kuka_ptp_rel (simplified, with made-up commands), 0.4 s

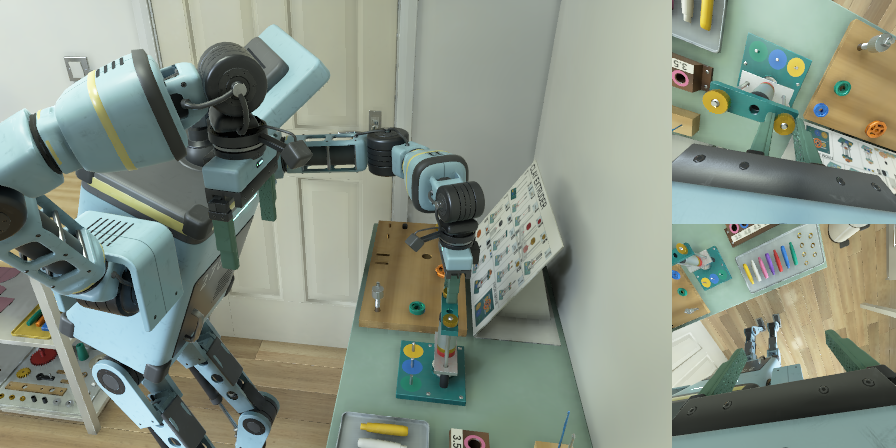R joints 22 141 38 100 149 -103 37, 328 -281 509, 0 0 -100, 0 -100 0, 110. L joints 116 17 -87 75 -88 95 -106, 569 80 191, 0 0 -100, -27 96 0, 26. Torso joints 438. Base. Camera 633 -846 904, -27 81 -52, 95 30 -2

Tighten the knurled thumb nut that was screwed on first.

L: PTP_REL {A1 -0.35, A2 -0.20, A3 0.55, A4 -0.28, A5 -0.44, A6 0.54, A7 -39.32}
L: GRIP(0.0)
